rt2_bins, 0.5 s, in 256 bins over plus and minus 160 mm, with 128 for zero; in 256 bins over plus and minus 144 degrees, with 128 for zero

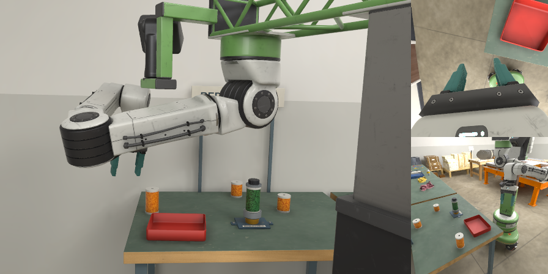R 668 192 1108, 22 7 -97, -4 -100 -8, 63. Base. Camera -386 524 1376, 86 -49 -15, -49 -87 3

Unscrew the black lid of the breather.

0 133 16 124 129 132 116 87 128 128 128
